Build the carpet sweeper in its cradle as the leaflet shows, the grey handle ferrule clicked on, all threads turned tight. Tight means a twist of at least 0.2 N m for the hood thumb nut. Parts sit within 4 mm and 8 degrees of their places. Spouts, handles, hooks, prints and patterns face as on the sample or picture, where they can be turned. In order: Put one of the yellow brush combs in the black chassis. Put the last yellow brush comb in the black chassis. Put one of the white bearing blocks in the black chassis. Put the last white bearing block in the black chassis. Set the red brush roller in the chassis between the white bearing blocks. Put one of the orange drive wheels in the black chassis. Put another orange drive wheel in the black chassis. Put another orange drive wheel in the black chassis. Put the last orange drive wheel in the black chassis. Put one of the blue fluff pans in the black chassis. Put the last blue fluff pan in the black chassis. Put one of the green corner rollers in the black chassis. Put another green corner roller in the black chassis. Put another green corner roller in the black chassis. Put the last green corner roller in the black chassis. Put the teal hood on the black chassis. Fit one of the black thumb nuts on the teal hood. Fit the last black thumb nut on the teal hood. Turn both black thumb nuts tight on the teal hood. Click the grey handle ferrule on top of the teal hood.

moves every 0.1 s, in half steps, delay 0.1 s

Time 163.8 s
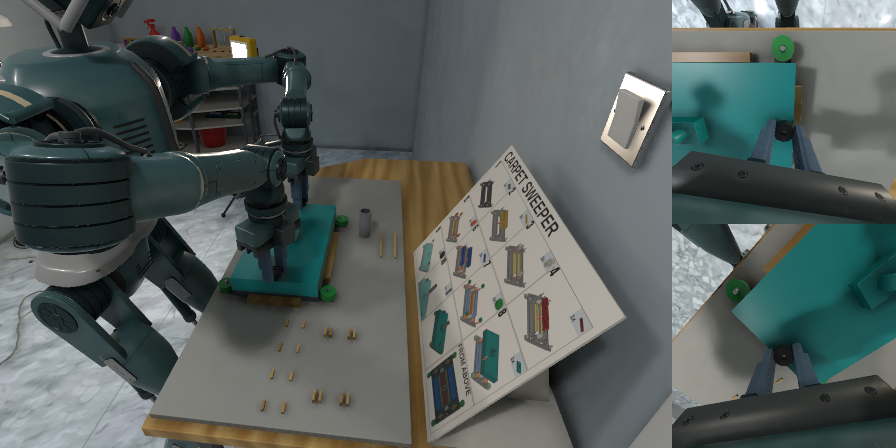C534 R471620388500600499565500576025e444540322 L478619451500600500543500590024e469558526

R500500500502604501500 L500502500500592500500
R500500500502596501500 L500502500500586500500
R500500500502560501500 L500500500500554500500
hold
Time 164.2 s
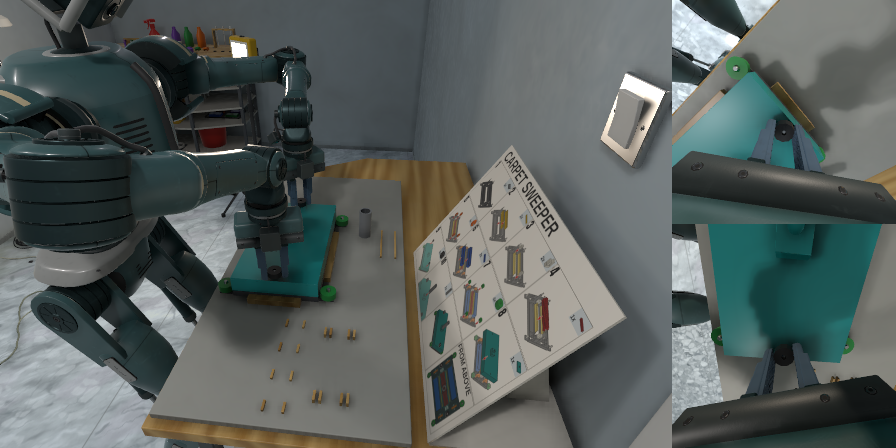C534 R471620388500600499600500510025e444540322 L478619451500600500590500543024e469558526

hold
hold
R500500500500500500510 L500500500500500500510
R500500500500500500508
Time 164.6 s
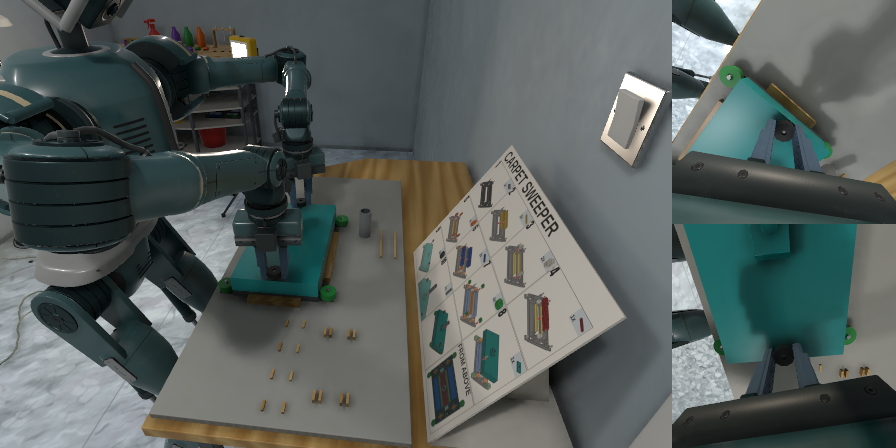C534 R471620388500600500600500501025e444540322 L478619451500600500593500536024e469558526

hold
hold
R500500500502492501500 L500500500500492500500
R500500500500478500500 L500500500500476500500e501496498
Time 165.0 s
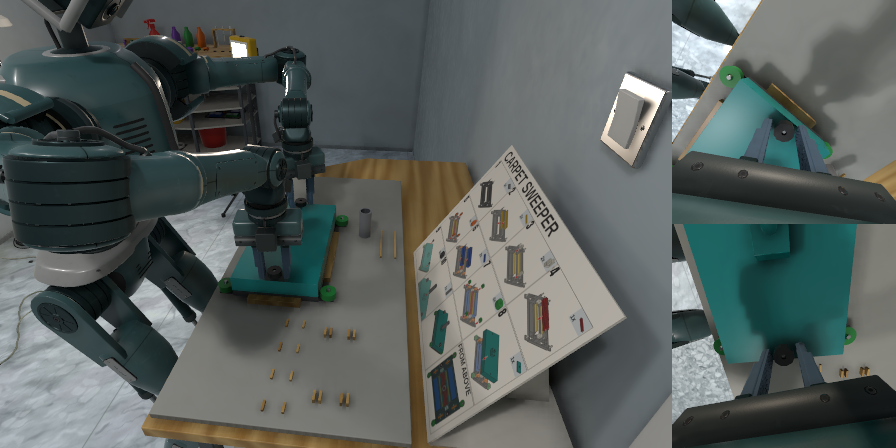C534 R471620388500600500600500502033e444540322 L478619451500600500593500537034e469558526

R500500500500452500500 L500500500500454500500
R500500500500420500500e500498500 L500500500500430500500
R500500500500402500500 L500500500500414500500
R500500500501398498500 L500500500500408500500
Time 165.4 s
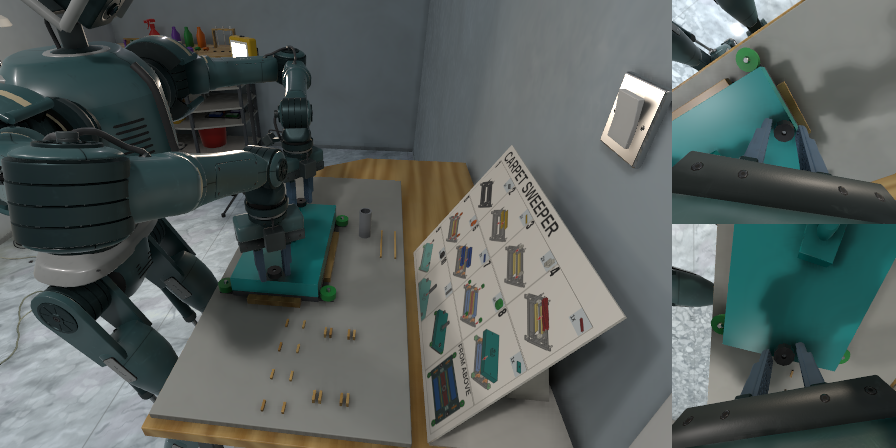C534 R471620388500600500589500546033e443540322 L478619451500600500570500571034e469558526

R500500500501398498500 L500500500500408500500
R500500500500396500500e500498500 L501500498500410500500e501498498
R500500500500396500500 L500500500500410500500
R500500500501398498500 L500500500500408500500
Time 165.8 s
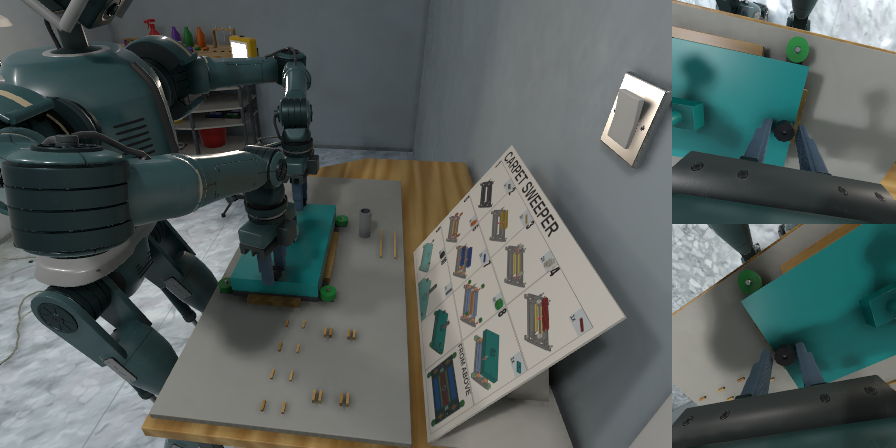C534 R471620388500600500530500595033e443541322 L478619451500600500508500600034e469558526

R500500500501398498500 L500500500500408500500
R500500500500396500500 L500500500500408500500
R500500500498396499500e501496503 L500500500500408500500
R500500500500398500500 L502500501500410500500e501498498
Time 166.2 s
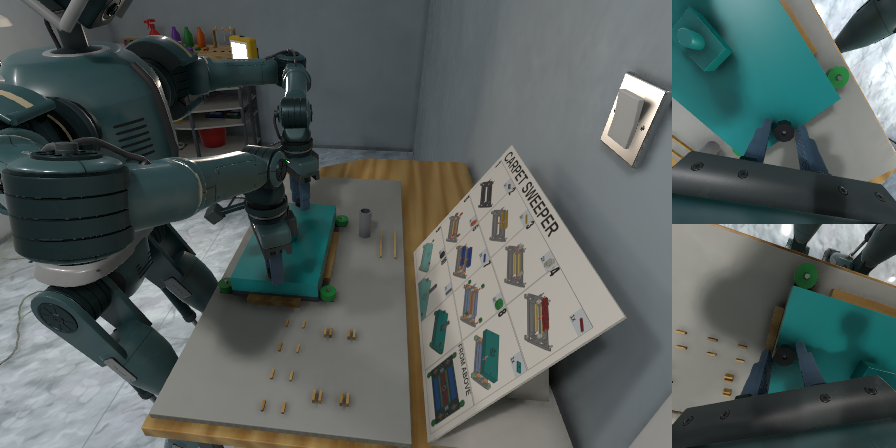C534 R471620388500600500454500589033e443542321 L478619451500600501442500581034e469560526

R500500500500398500500 L500500500500410500500
R500500500501396498500 L500500500500408500500
R500500500501396498500 L500500500500408500500
R500500500500398500500e500500500 L500500500500408500500
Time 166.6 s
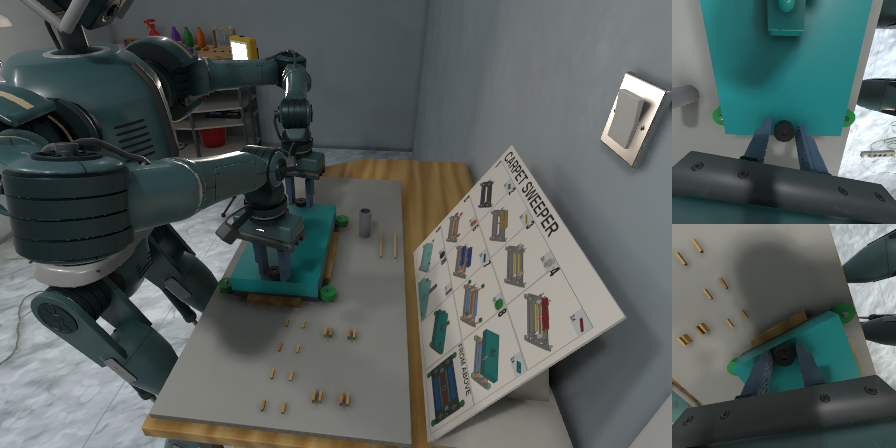C534 R471620388500600500405500530033e443542321 L478619451500600501403500525034e469560526

R500500500500398500500 L500500500500408500500
R500500500500396500500 L500500500500410500500
R500500500500396500500 L500500500500410500500e499500502
R500500500500396500500 L500500500500408500500
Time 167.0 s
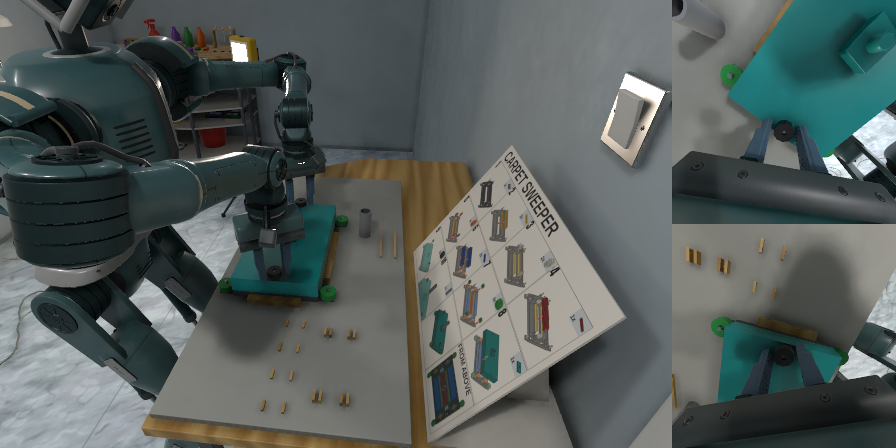C534 R471619388500600500411500454033e443543321 L478619451500600500410500457034e468562526

R500500500501396498500e498498499 L500500500500408500500
R500500500501398498500 L500502500500408500500
R500500500500398500500 L500500500500408500500
R500502500498396499500 L500500500500410500500e500498500
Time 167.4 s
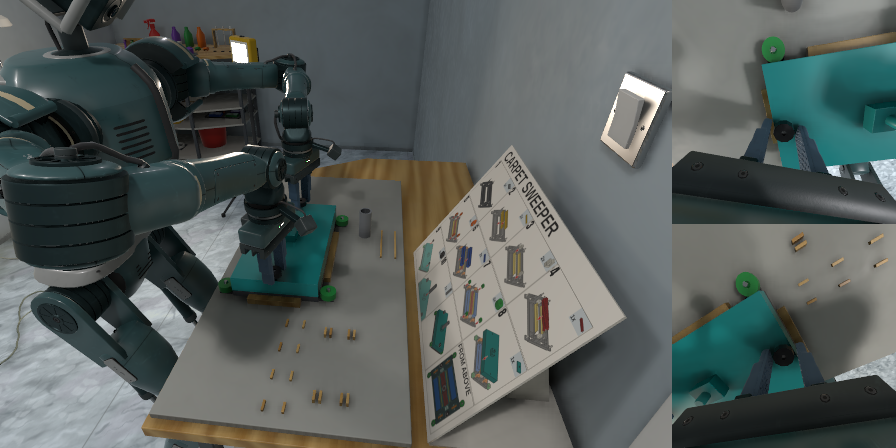C534 R471619388500600500470500405033e443543321 L478619451500600500459500409034e468562526

R500500500498396499500 L500500500500410500500
R500500500500398500500e500496500 L500500500502408501500
R500500500500398500500 L500500500502408501500
R500500500500396500500 L500500500500410500500
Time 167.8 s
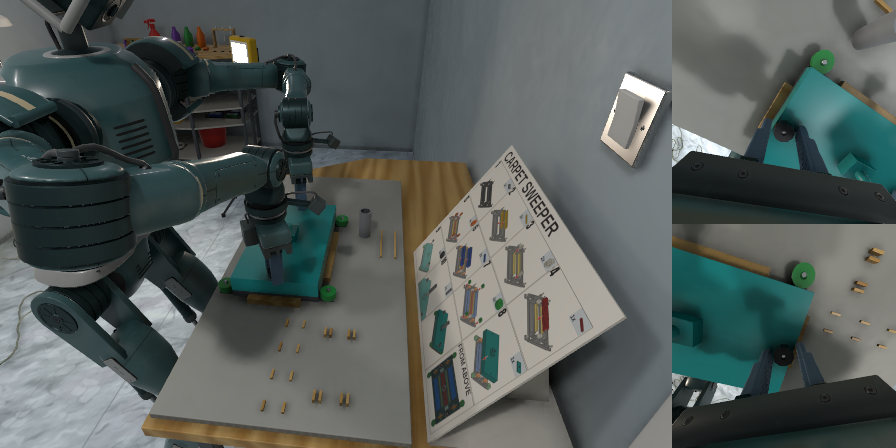C534 R471620388500600500546500411033e443544321 L478619451500600501527501404034e468563526

R500500500500420500500 L500500500500430500500
R501500498500462500500 L500500500500466500500
R500500500
hold
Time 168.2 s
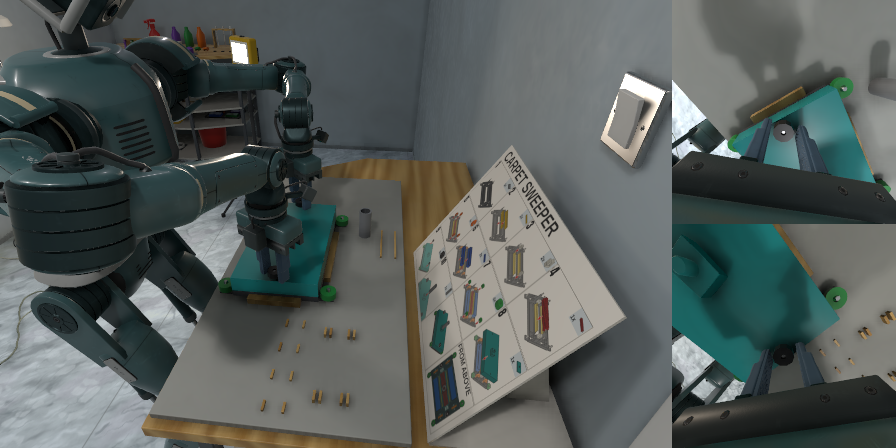C534 R471620388500600500582500442033e443544321 L478619451500600500563500423034e468564526

R500500500500500500466 L500500500500500500466
hold
hold
L500500500
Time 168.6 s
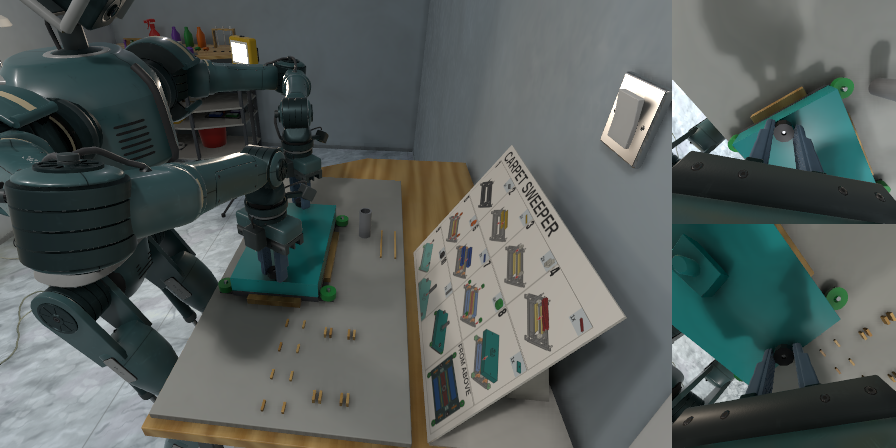C534 R471620388500600500582500442026e443544321 L478619451500600501563501423026e468564526

hold
hold
R500500500500510500500 L500500500500510500500
R500502500500524500500 L500502500500524500500
R500502500500548500500e500494500 L500502500500546500500
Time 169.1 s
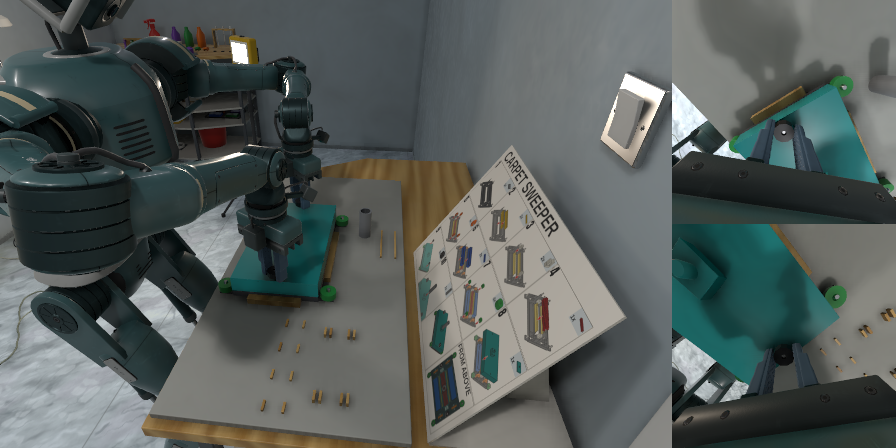C534 R471620388500600500578500438025e443544321 L478619451500600501559501419026e468564526

R500502500500580500500 L500502500500570500500
R500502500500598500500 L500502500500584500500
R501502498500604500500 L500502500500588500500
R501502498500604500500e499494502 L500502500500590500500
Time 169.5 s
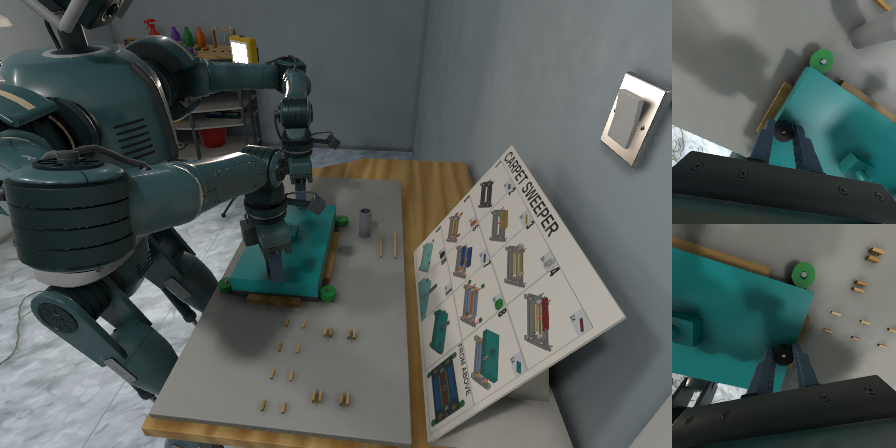C534 R471620388500600500528500404025e443544321 L478619451500600501509501400026e468563526

R501502498500604500500 L500502500500590500500e501490503
R501502498500604500500 L500502500500588500500
R501502498500606500500 L500502500500588500500
R501502498499606502500 L500502500500590500500
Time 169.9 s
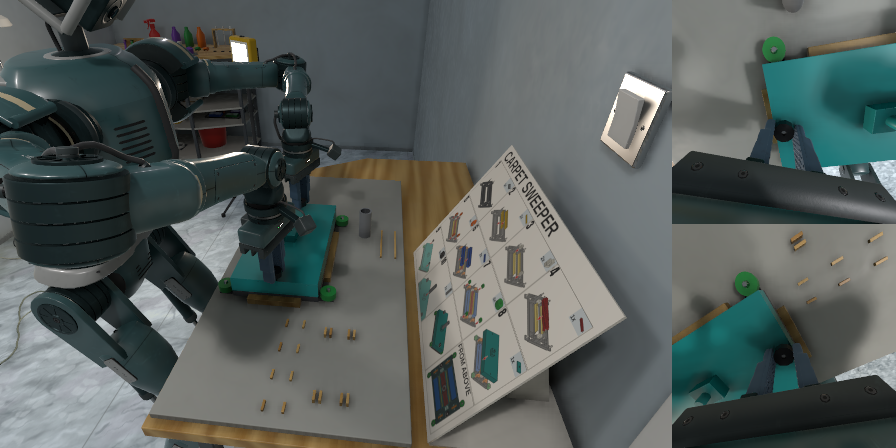C534 R471620388500600500451500413025e443543321 L478619451500600501445501417026e469562526

R501502498501604503500e500494500 L500502500500590500500
R501502498502604501500 L500502500500590500500
R501502498499606502500 L500502500500590500500
R501502498499606502500 L500502500500588500500
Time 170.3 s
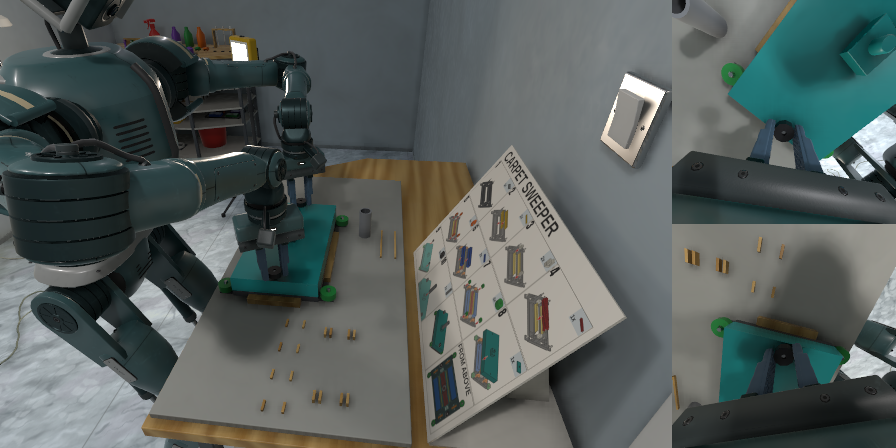C534 R471620388500600500403500474025e443543321 L478619451500600501404501471026e469561526

R501502498499604502500e500496500 L500502500500588500500
R499502497499604502500 L500502500500590500500
R499502497499606502500 L500502500500590500500
R499502497501606503500e500496500 L500502500500590500500e503490499
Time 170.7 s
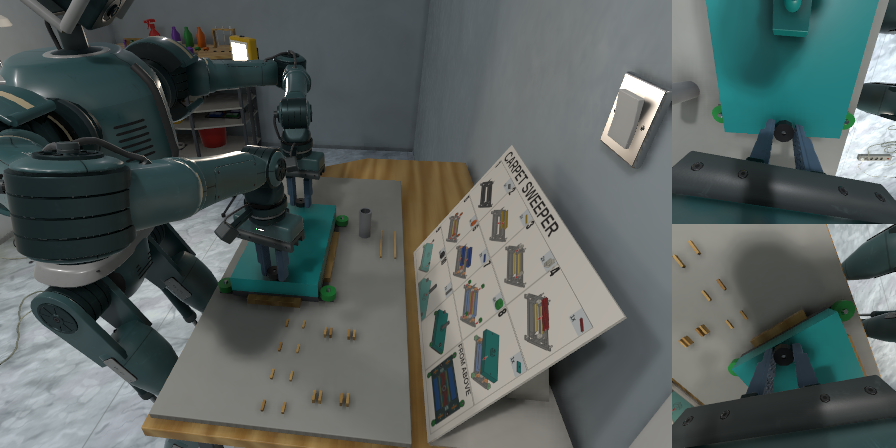C534 R471620388501600500414501551025e443542322 L478619451500600501407500537026e469561526

R499502497501604503500 L500502500500590500500
R499502497501604503500 L502502501500588500500
R499500497501604503500 L502502501500588500500
R498500499501598503500e498494499 L502502501500586500500
